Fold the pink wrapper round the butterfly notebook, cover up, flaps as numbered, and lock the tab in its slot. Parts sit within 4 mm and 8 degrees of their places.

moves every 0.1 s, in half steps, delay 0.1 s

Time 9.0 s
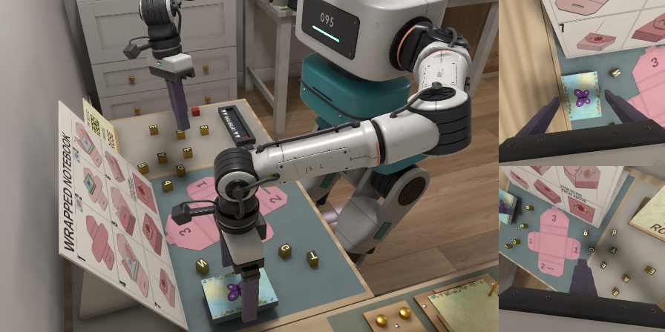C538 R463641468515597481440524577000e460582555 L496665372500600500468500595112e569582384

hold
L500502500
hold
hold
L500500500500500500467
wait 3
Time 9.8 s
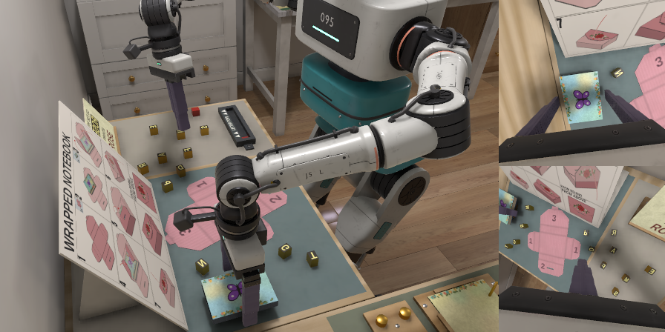C538 R463641468515597481440524577000e460582555 L496667372500600500468500595106e569583384

hold
hold
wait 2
R500508500 L500488503500502500500
R500522500 L499470511500506500500
R500536500 L495466539500522500500
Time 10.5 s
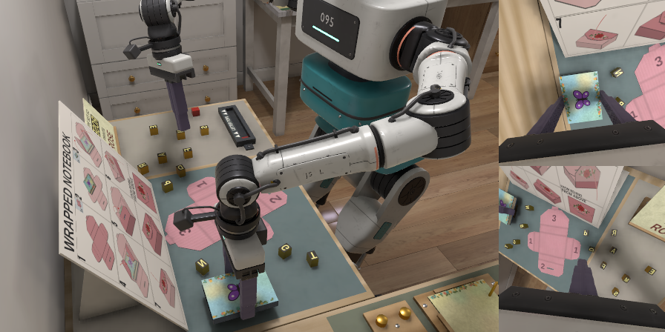C538 R463642468515597481440524577000e460583555 L496665372500600500469500595085e569581384

R500546500 L489480581500546500500
R500548500 L486494609500562500500
R498546501 L486500619500568500500e476488511
R498542501 L485500622502568499500e467488516
R500538500 L485500622502568499500e457494520
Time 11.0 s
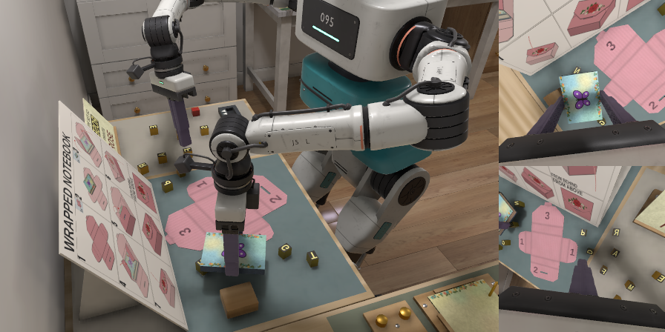C538 R463655468515597481440524577000e460589556 L493662398500600499520501598085e565578386

R500532500 L485500622500568500500e453498524
R500528500 L486500619501566502500e451496528
R500522500 L489506607502560499500e450498531
R500516500 L490514586502548499500
R500510500 L493526556503530500500
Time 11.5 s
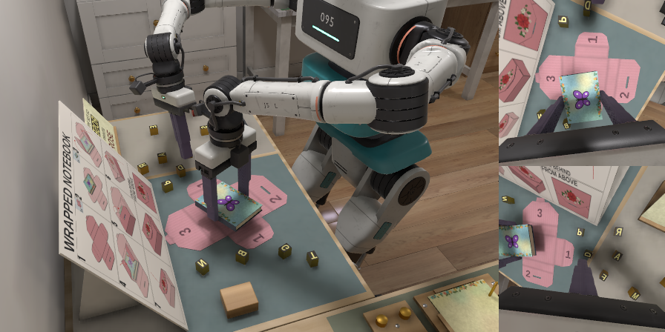C538 R463663468515597481440524577000e460592555 L489663432501600499575500566085e551578394

L495536524501512502500
L499532506
R500500500 L502516499500500500500
hold
hold
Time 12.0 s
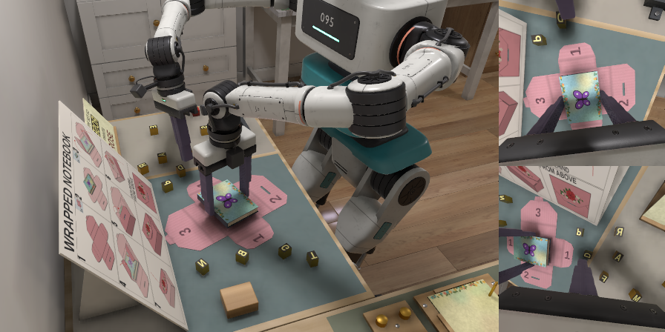C538 R463663468515597481440524577000e460592555 L489669435500600500579500561085e549582395

hold
L500508500
L500518500
L501518502
L500514500
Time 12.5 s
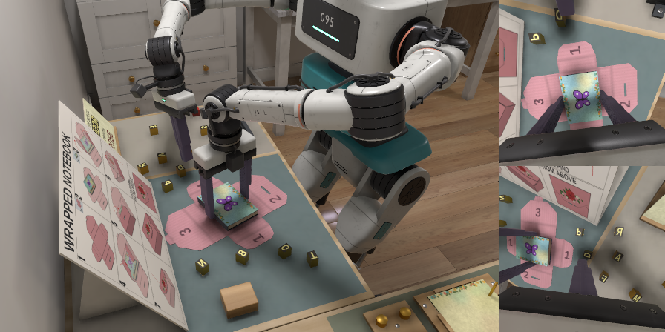C538 R463663468515597481440524577000e460592555 L489673435500600500579500561085e549583395

hold
hold
hold
L500500500
hold
hold
hold
L500500500500500500517
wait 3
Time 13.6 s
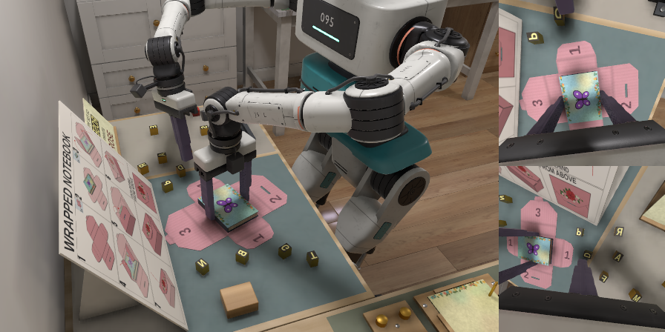C538 R463663468515597481440524577000e460592555 L489673435500600500579500561102e549584395

hold
hold
L500490497500498500500
L504466495500490500500
L509452488500476500500
L514462479500458500500
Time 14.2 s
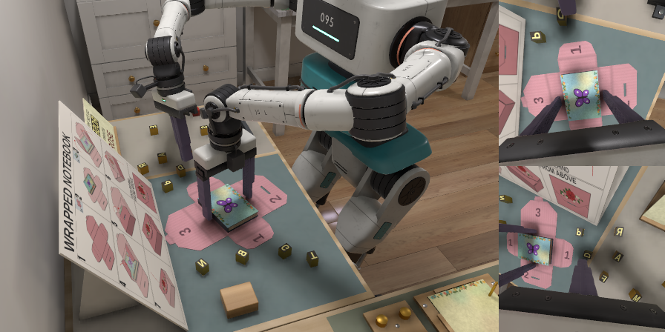C538 R463663468515597481440524577000e460592555 L490667434500600500573500568102e551581394

L516480475500454500500
L510494487500472500500
hold
L500500500
hold
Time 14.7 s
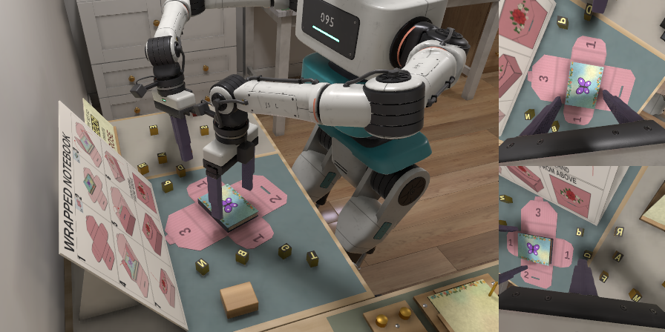C538 R463663468515597481440524577000e460592555 L492664431500600500556500583102e554579392

L504500495500494500460
L509500486497474500460e508490497
L516498478494454499460e515484493
L521496471494442499460e520490490
R502500499501500502500 L524498469494436499460e523494487
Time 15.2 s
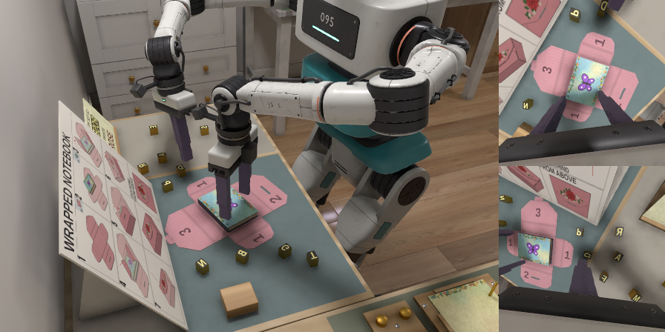C538 R463664468515597481440524577000e460592555 L495664427500600497534503594062e557577390

R505504494509500508500 L524498466494432499460e520494490
R509508488519500515500 L526498468494432499460e524490489
R511510484525500519500 L527498467494432499467
R512510486526502521500 L526498468494432499500
R510512487526502521500 L526498468493434500500
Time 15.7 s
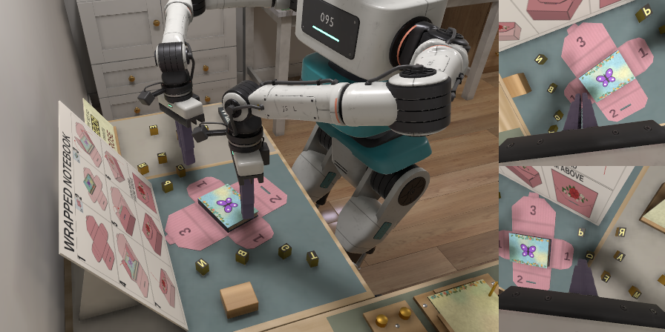C538 R465665466503600496439505579000e462589541 L502663417504600493470508595000e563576387

R507514490521500517500 L529502462494444499500
R505520494510500507500 L537514454497466500500e536504485
R503526498 L536526455e542508483
R502528499500500500500 L521540471500498500500e518516491
R500522500 L507546490
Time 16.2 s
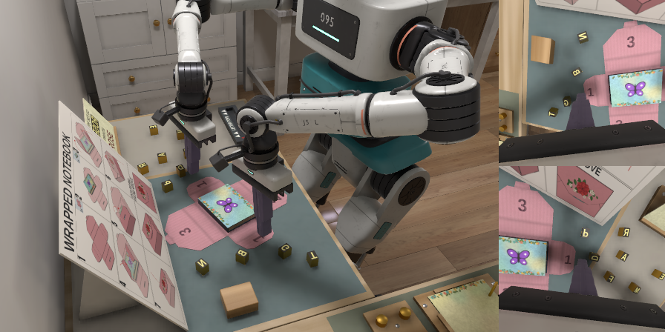C538 R467671464494599508440490579000e466590531 L510667407506599492439510579000e572578383

R500516500 L502538499
R500512500 L498522501
L498510501
hold
L500500500
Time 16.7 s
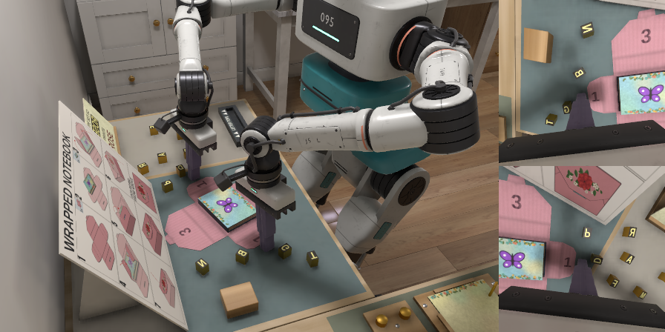C538 R467674464494599508440490579000e466591531 L511674406506599492439510579000e571580383

hold
hold
R500502500
R500504500
hold
hold
L500502500
L500504500
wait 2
R507502490500498500500 L493504508
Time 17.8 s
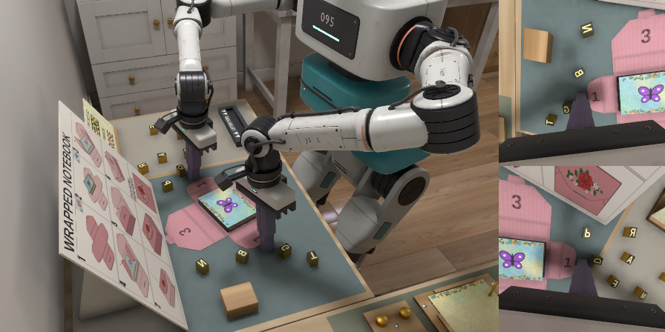C538 R467674464494599508440490579000e466592531 L511674406506599492439510579000e571580383

R512500483 L487502515
R512498486 L488500514
R505492494 L493494508
R507484492 L493486510
R507480490 L491480512
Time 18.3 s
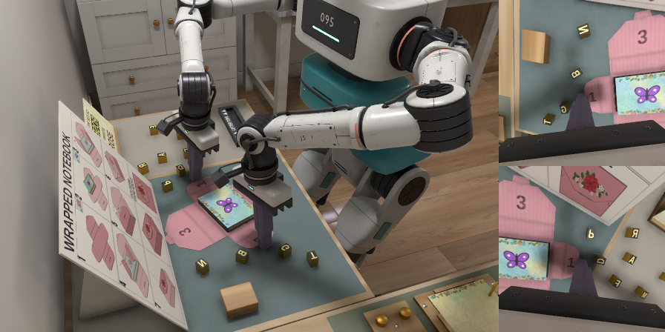C538 R468673462493599509439488579000e467591529 L510673407507599491439512579000e569580384

R512478486 L488478514
R513480487 L488478514
R507488500494500495500 L495482506506500505500
R502502516488500491500 L503486498512500509500
R500518523487500490500 L505488494512500509500
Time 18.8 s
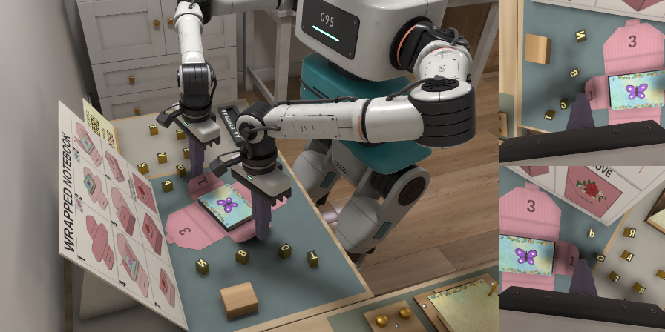C538 R469669462496600505439494579000e465590533 L509668409504600495439506579000e572578383

R499526518488500491500 L504488495509500508500
R500520510 L500492497506500505500
hold
R500502500
hold
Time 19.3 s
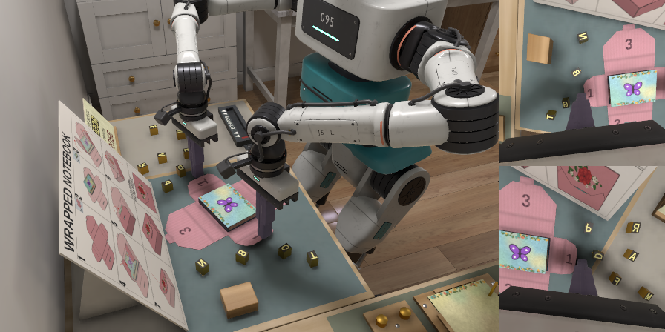C538 R469673465500600500439500579000e463592539 L509666408500600500439500579000e577579382

hold
hold
L492498506508500494540
L484496515517502487540
R500502500 L477494520524504482540e451504515
L475492524526502478540
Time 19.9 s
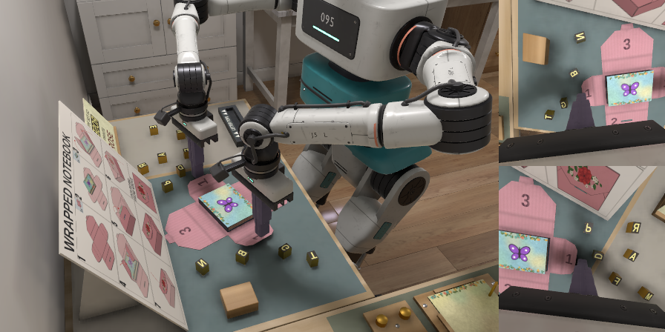C538 R469673465500600500439500579000e463592539 L506665411509599511440496580001e570580384

R503502500 L472490526527502477540
L472492526527502479540
L477500520523502485540
R500500500500502500500 L484510512516502488540
L490520507508500494525
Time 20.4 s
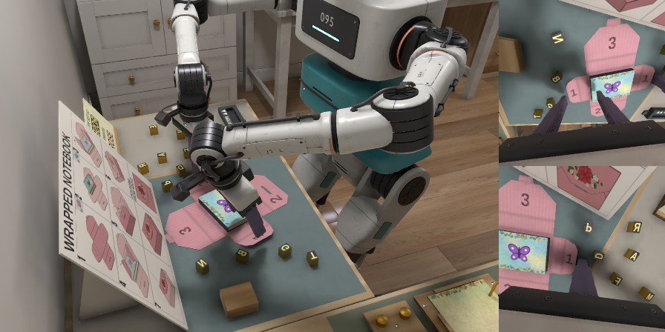C538 R469674465500600500439500579000e463592538 L500664416526591532440489579092e555586391

R501502502 L497528502
R503502500 L502530499
L500526497
L499520498
L499514498
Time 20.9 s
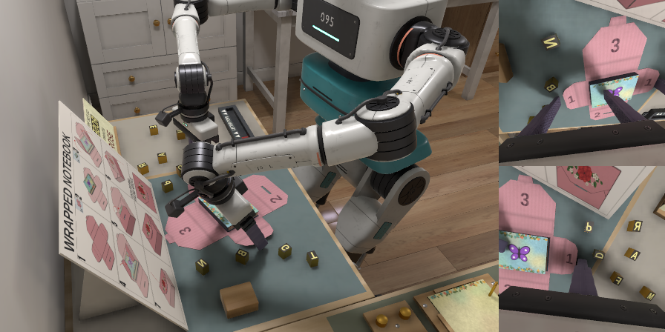C538 R470674465500600500439500580000e463592538 L499670417527590534440488579106e553590391

R504502495
R507500490
R509492488 L500512500
R507484490499500498500
R509484486496500495500
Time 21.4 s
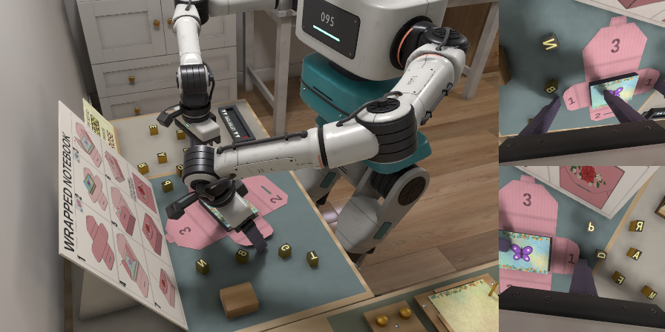C538 R471673464499600500440499580000e464592537 L499671417527590535440487579106e554590391

R511486484494500495500
R511490484496500498500
R512496483500500500500
R514514479503498500500
R511528481504498502500
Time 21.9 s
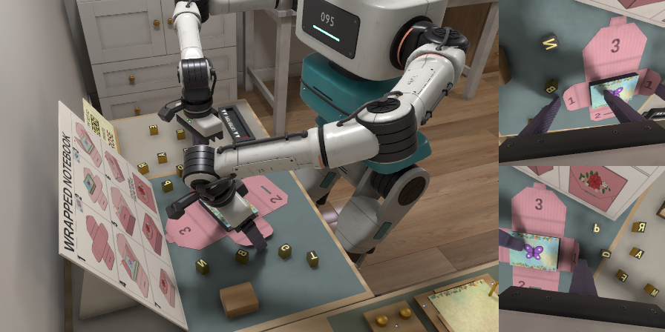C538 R474670460501600498440502580000e465592534 L499671417527590535440487579106e554590391

R509524486505500504500
R507510490505500506500
R505490491492500509500
R509474488479500511500
R514466479474500515500
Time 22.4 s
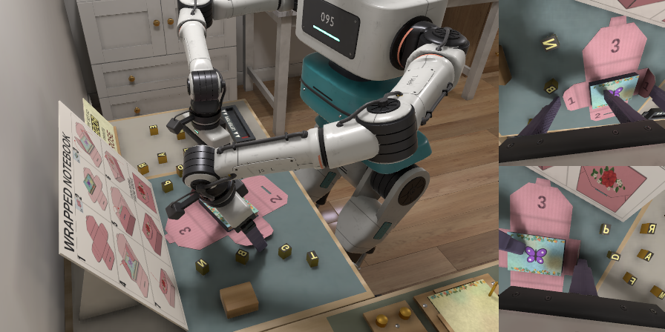C538 R475672457494600497440499580000e465591533 L499671417527590535440487579106e554590391

R519466473475500519500
R524472469477500520500
R522480473482500519500
R514486482491500514500
R507492487499500508500
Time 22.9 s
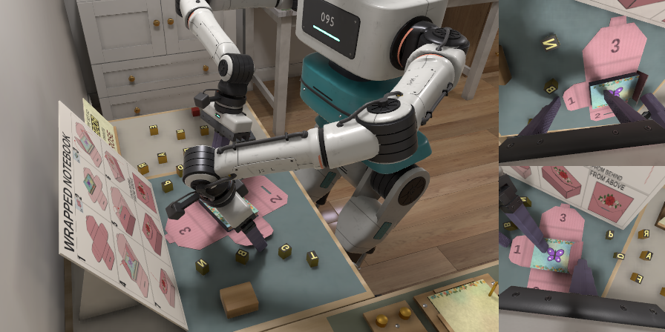C538 R481664450475594478439503580000e466586532 L499671417526590535440487579106e554590391

R505506491502500503500
R505516491504500502500
R504518495
R500514497
hold
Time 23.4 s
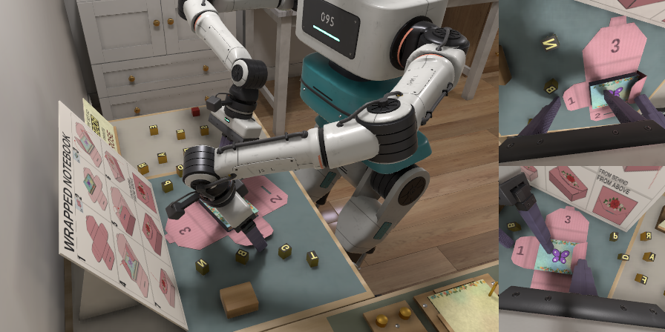C538 R482666449472594479440500580000e467586528 L499671417526590535440487579106e554590391

hold
hold
L497506502501500502500
L492498506506500505500
L490496510
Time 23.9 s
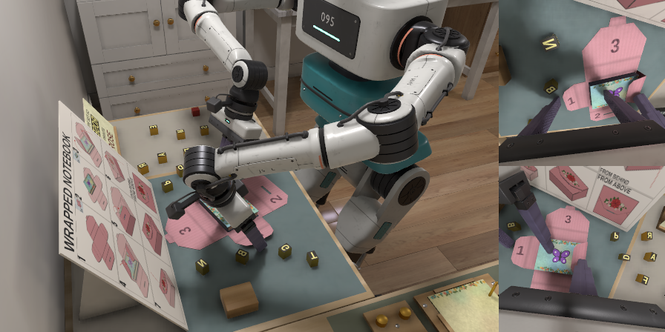C538 R483666448473594479439500580000e467587528 L499671417525590537441484579107e554591391

L490498510e489492506
L492494509496500498500
L493488508494500495500
L493486510492500493500
L490488513490500493500
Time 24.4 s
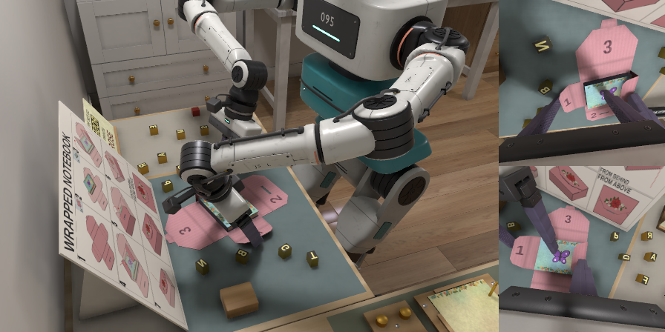C538 R483666448473594479439500580000e467586528 L497668420527590534440488579107e551588393

L487492515490500493500
L483496518491500492500
L480500520494500495500
L479504519500500500500
L483514498512500509500
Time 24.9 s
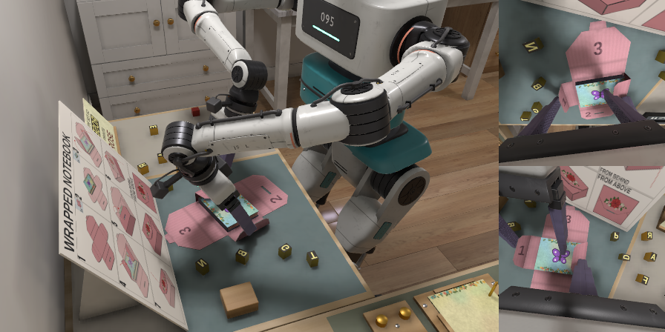C538 R482666449473594479439500580000e467586528 L493667425533591527440497580107e543588399

L489522479521500517500
L492518483518500514500
L490506500506500505500
L489492509494500495500
L490480510486500491500
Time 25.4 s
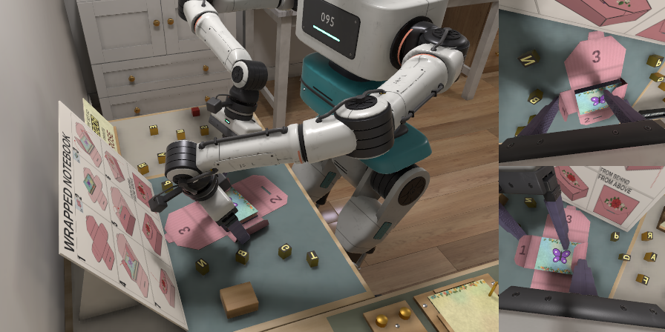C538 R483666448473594479439500580000e467586528 L490670423526589537441484579107e545591398

L485474519491500495500
L479472526496500498500
L478478530496500498500e472486526
L479486529495500496500e469486532
L485490519495500496500
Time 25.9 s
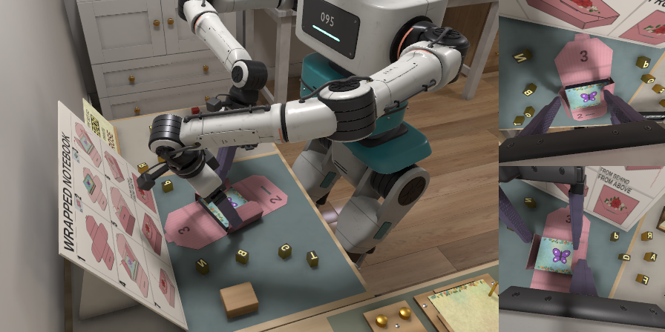C538 R482666448473594479439500580000e467586528 L485663430531591529440494580107e537587405

L490496510498500497500
L492508509498500497500
L493520510
L495516506497500500500
L498508501
